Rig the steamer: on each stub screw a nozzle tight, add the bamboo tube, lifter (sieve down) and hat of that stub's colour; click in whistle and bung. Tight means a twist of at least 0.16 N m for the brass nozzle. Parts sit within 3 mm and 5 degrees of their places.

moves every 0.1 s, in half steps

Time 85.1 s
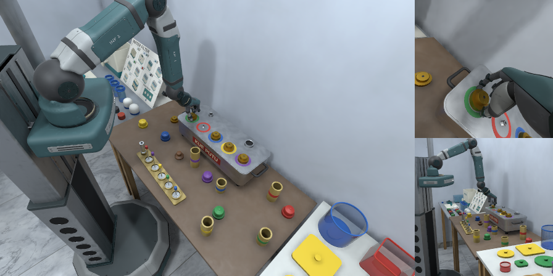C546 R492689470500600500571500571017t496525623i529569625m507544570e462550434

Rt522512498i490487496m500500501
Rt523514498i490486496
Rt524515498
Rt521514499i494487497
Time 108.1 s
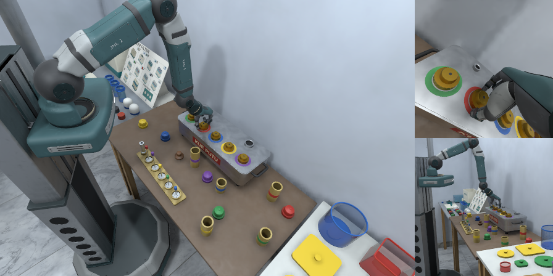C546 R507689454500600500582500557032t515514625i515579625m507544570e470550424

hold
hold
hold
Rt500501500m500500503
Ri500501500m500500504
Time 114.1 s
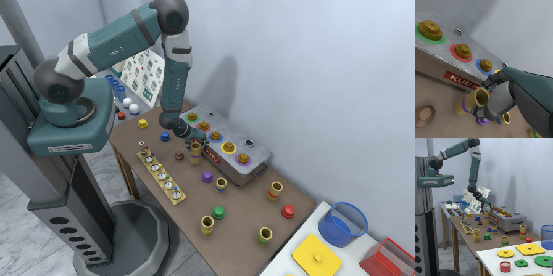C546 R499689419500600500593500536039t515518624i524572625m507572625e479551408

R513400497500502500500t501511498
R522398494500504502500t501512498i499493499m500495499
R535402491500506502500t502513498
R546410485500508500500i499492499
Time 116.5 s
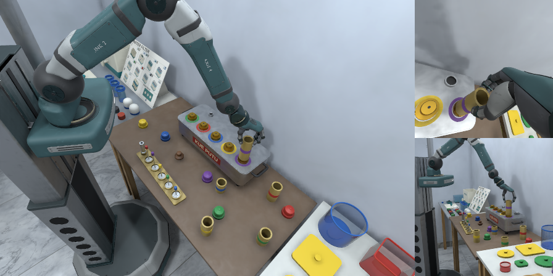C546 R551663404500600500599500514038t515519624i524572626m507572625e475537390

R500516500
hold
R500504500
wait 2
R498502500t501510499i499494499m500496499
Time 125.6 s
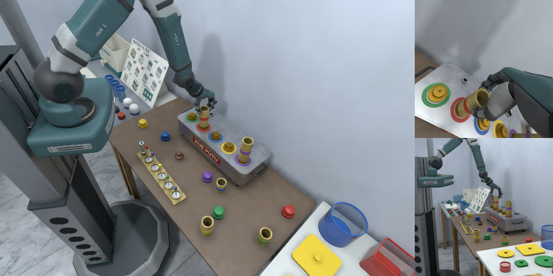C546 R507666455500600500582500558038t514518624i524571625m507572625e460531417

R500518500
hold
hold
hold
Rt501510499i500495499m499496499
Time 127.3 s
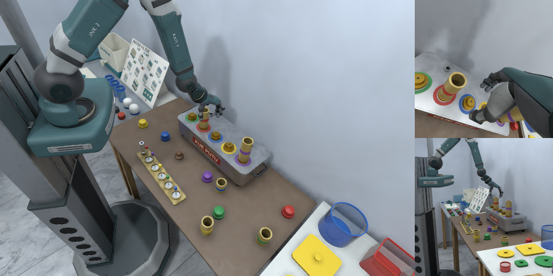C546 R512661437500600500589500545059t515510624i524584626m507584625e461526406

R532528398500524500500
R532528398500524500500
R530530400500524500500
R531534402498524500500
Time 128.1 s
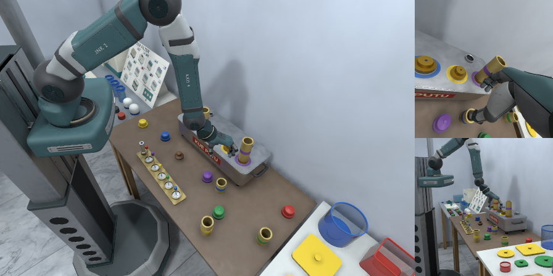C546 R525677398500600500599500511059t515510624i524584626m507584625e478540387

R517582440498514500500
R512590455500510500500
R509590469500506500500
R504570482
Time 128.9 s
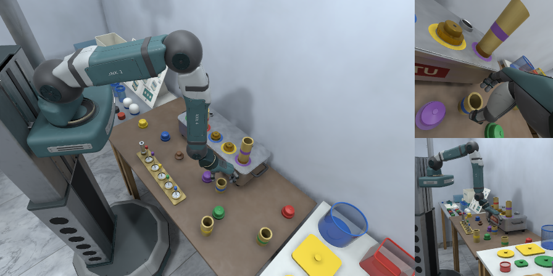C546 R528703385500600500600500501059t515510624i524584626m507584625e489563381

R500500500500500500500
R500502500t500505500i500495500m500495500
R500520500
R500538500t500505500i500495500m500495500
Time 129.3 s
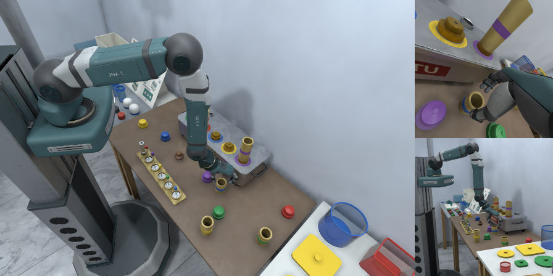C546 R528705385500600500600500501052t515513624i524580626m507580625e490565381

R500538500t500504500i500495500m500495500
R500526500t500504500i500495500m500495500
R500512500t500504500i500494500m500495500
R500504500t500504500i500494500m500495500
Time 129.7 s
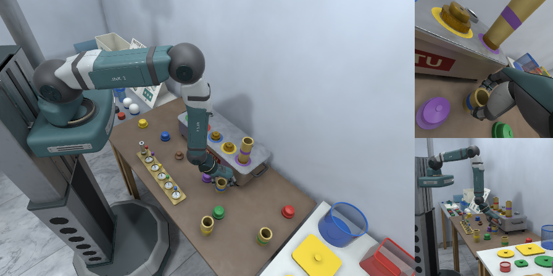C546 R528711385500600500600500501041t515517624i524573626m507574625e491571381

Rt500499500i500494500m500495500
Rt500501500i499499500m499500500
Rt501507499i499498499m499499499
Rt501514498i499496499m500498499
Rt501515498i499494499m500495499
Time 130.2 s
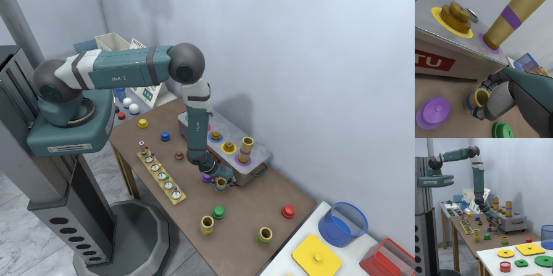C546 R528711385500600500600500501040t515517624i524573626m506573625e491571381

Rt501513498i499493499m500494499
R500498500t501513498i499491498m500493498
R500484500
R500466500
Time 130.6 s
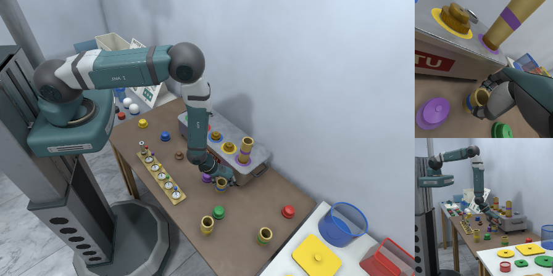C546 R528711385500600500600500501038t515519624i524572626m506572625e491570381

R500438500
R500412500
R499400504
R498400510500498500500
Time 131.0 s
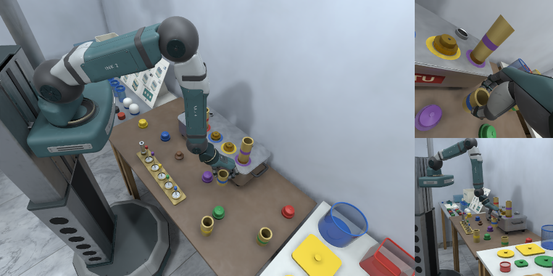C546 R529693386500600500600500501038t515519624i524572625m507572625e486553381

R495408532500492500500
R493418554500486502500
R490436576500482502500
R489454592500480500500
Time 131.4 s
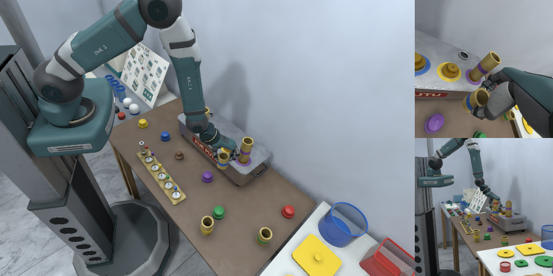C546 R527675396500600500599500510038t515519624i524572625m507572625e476538387

R489468600500478500500
R488474602500476500500
R486478605500476500500
R486480605502476500500
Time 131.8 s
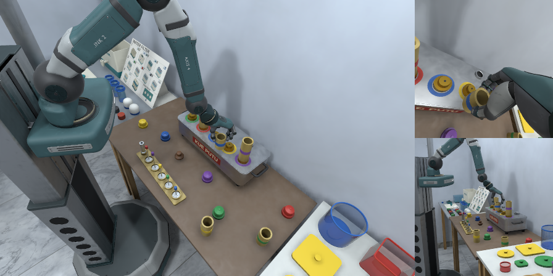C546 R524669417500600499596500527038t515519624i524572625m507572625e471533398

R486488603502478500500
R485500597500480500500
R489514569500486500500
R494522538500492500500
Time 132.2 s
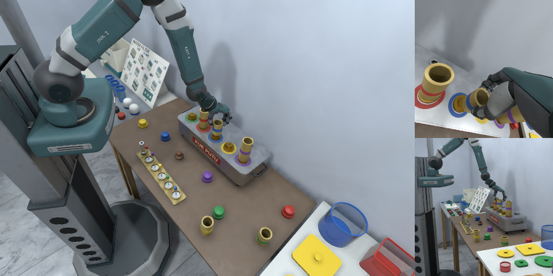C546 R522668434500600500592500540038t515519624i524572625m507572625e468534407

R497516516
R499506506
hold
hold
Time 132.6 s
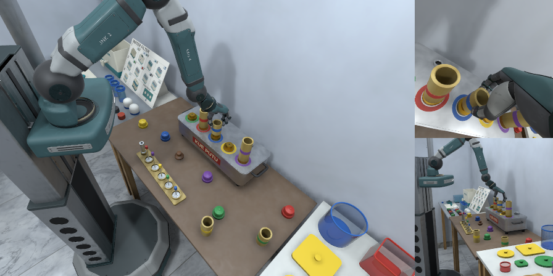C546 R522671437500600500591500542038t515519624i524572625m507572625e469536409

R500504500
R500510498
R500518498
R500522500
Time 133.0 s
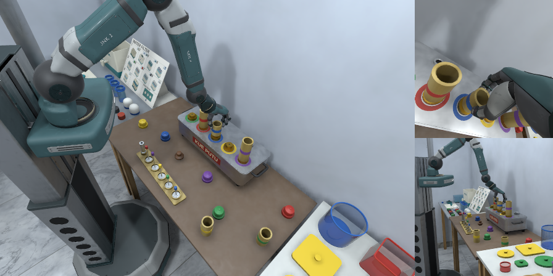C546 R522673437500600500591500542038t515519624i524572625m507572625e470538409

R500522500
R500516500
R500508500
R498504500
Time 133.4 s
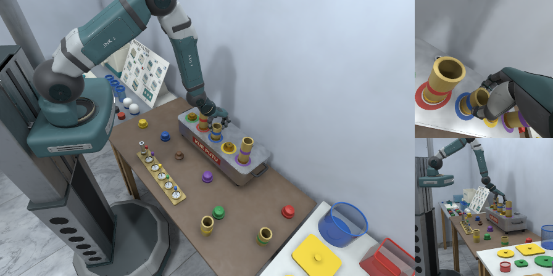C546 R522677437500600500591500542038t515519624i524572625m507572625e472541410

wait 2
Rt500507499i500496500m500497500
R500502500t500501500i500500501m500500501
R500500500t500498500i500502500m500502500
R498496500t500496500i500504500m500504500
R498482500t500491500i500511499m500510499
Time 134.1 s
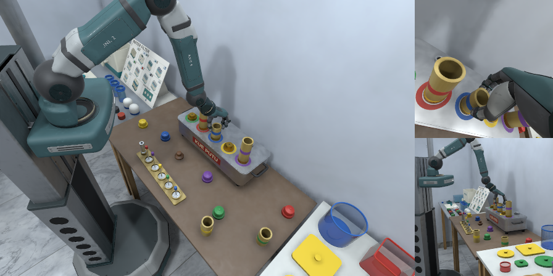C546 R522676437500600500591500542045t515516624i524575626m507575625e472540410

R499462496500502500500m500510500
R499442477500504500500t500495500i500506500m500507500
R496438454500510500500t500499500
R494464425500516500500
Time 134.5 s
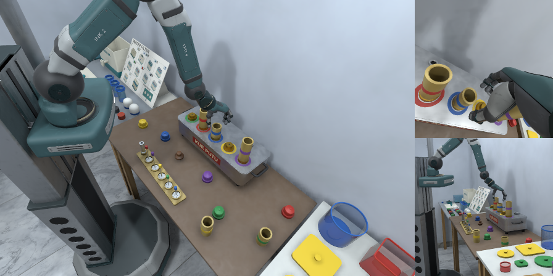C546 R521665431501600500593499537059t515509625i524584626m507584625e466531405

R492500402500520502500
R492526392500524502500
R493536390500524500500
R493536390498524500500
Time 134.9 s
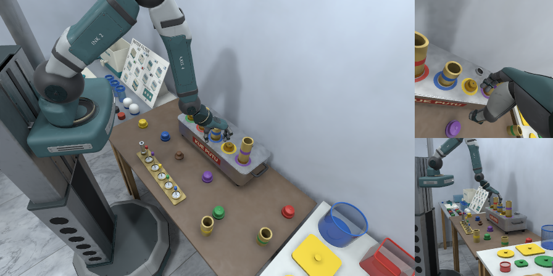C546 R519670409500600500598500521059t515510625i524583626m507584625e470531395

R491536390498526500500
R491536390500526500500
R491536390500528500500
R491536388500528500500
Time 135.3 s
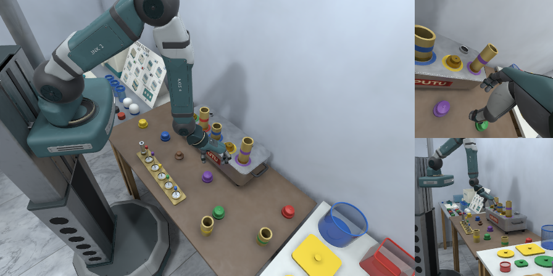C546 R517678386500600501600500501059t515510625i524583626m507584625e476537383

R491536388498528500500
R491536388498528500500
R491536390498528500500
R491536390498528500500
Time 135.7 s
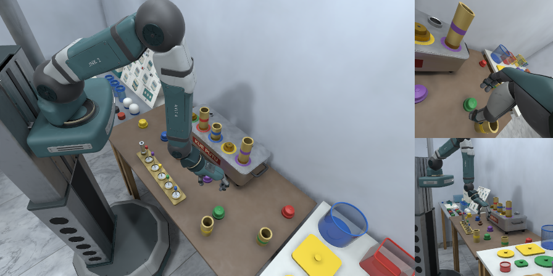C546 R515686363500600500598500480059t515510625i524583626m507584625e480544368

R491536390498526500500
R489540391498526500500
R489542399500524500500
R493538427500518500500
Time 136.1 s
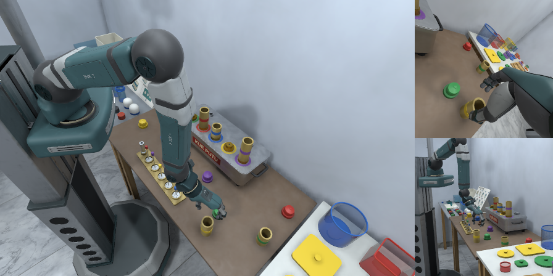C546 R513694342500600500593500462059t515510625i524583626m507584625e480553353

R496530454500510500500
R496518479498504500500
R498506491
hold
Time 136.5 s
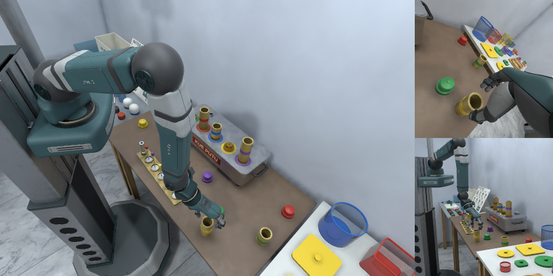C546 R513697338500600500592500460059t515510625i524583626m507584625e480557348

hold
R500520500t500505500i500495500m500495500
R500540500
R500540500t500505500m500495500
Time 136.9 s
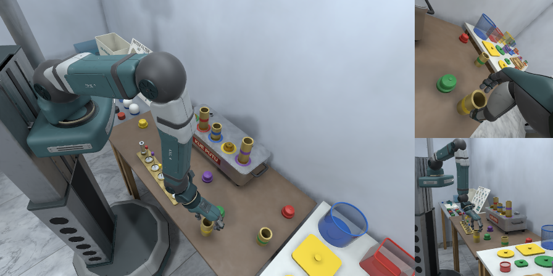C546 R513703338500600500592500460051t515513625i524579626m507580625e482561348

R500526500t500504500i500494500m500495500
Rt500504500i500494500m500495500
Rt500504500i500494500m500495500
R500500500t500504500i500494500m500495500
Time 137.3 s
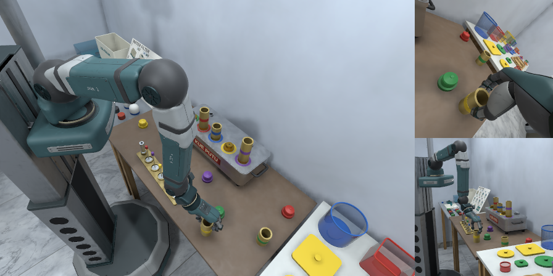C546 R513705338500600500592500460042t515517625i524574626m507574625e483564347

Rt500499500i500498500m500495500
Rm500495500
Rt501506499i499496499m500499500
Rt501513498i499494499m500499499
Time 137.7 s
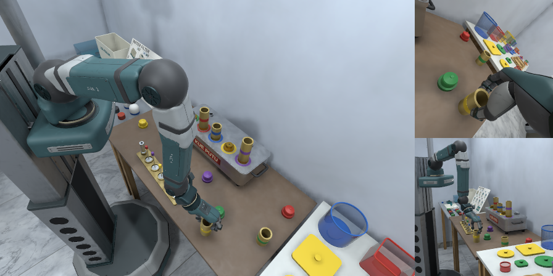C546 R513705338500600500592500460040t515516625i524571626m507571626e483564347

Rt501511499i499495499m500500499
R500498500t501511499i499494499m500497499
R500484500t501510499
R502466502
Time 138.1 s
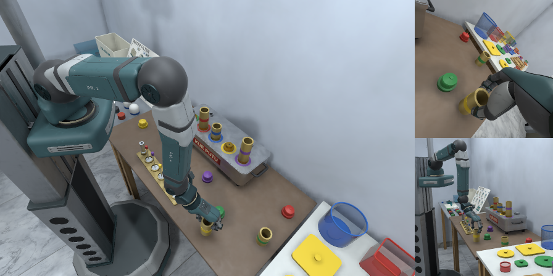C546 R513703338500600500592500460039t515518625i524572626m507572625e482563347

R503438513500496500500
R506418528500492500500
R512416548500488500500
R519424565500484500500t501512498i499492499m500496499
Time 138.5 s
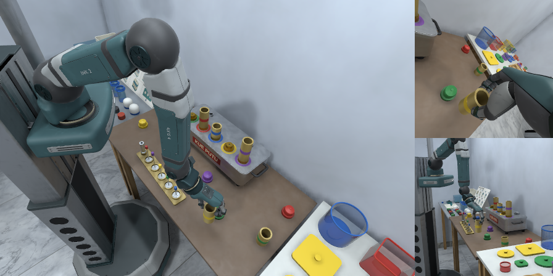C546 R514688344501600500594499465039t515518625i524572626m507572625e478548353

R524438579502480502500t501513497i499492498m499495498
R526450589502478502500
R527458596500476500500t501513498
R528462600500474500500
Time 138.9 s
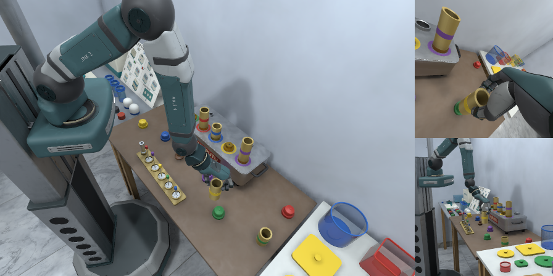C546 R520676364500600500599500483038t515518624i524571625m506571625e475538367

R528466600500476500500
R530466600500476500500
R528464600500476500500
R528464600502478500500
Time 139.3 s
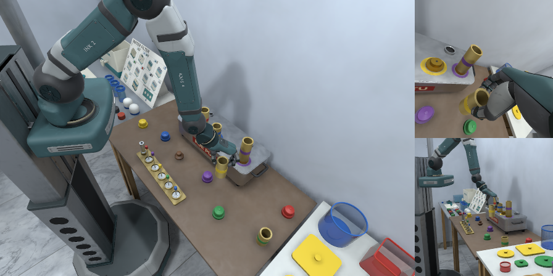C546 R526668384500600499600500501038t515518624i524571625m506571625e472532379

R528464600502478498500
R525466602500478500500
R527466602500478500500
R528470600500480500500
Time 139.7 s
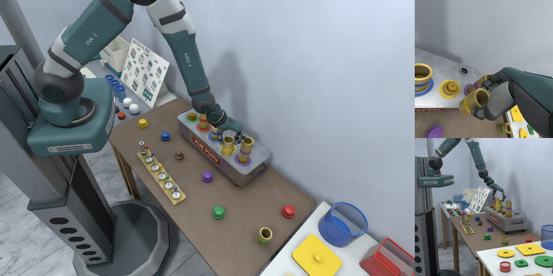C546 R532661405500600499599500517038t515518624i524571625m506571625e468529389

R526488598502482500500
R522508589502484500500
R514524558500490498500
R504530528500494498500
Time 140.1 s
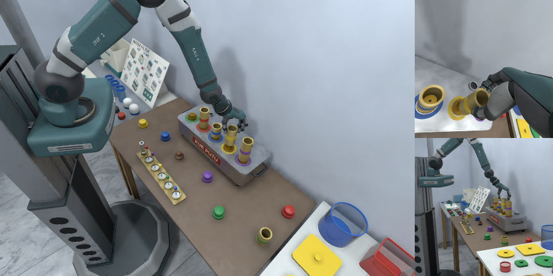C546 R536663420500600500596500527038t515518624i524571625m506571625e470532397

R500522508t500514497
hold
hold
hold
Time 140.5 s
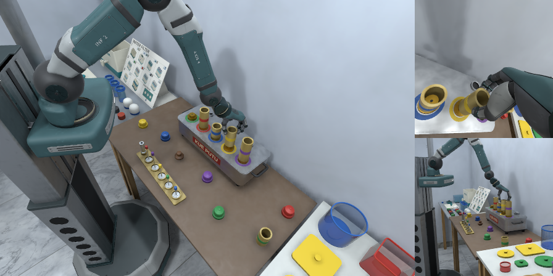C546 R536665421500600500596500527038t514518624i524572625m506571625e471534398

R500504502
R501510504
R501518504
R500522502
